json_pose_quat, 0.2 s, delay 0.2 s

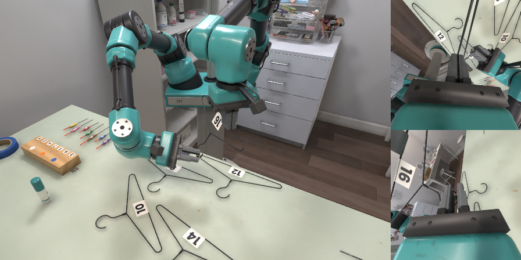R 747 -40 941, 8 98 -17, 75 -17 -64, 10. L 745 46 1057, 1 0 -100, 34 -94 0, 2. Camera 1274 3 1409, -81 -6 -58, -6 100 -2
{"right": {"position": [0.747, -0.040, 0.941], "rotation": [0.574, -0.705, -0.294, -0.294], "gripper": 0.010}, "left": {"position": [0.745, 0.046, 1.057], "rotation": [0.001, 0.985, 0.173, 0.003], "gripper": 0.002}}

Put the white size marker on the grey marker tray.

{"right": {"position": [0.748, -0.037, 0.946], "rotation": [0.583, -0.616, -0.404, -0.344], "gripper": 0.007}, "left": {"gripper": 0.000}}
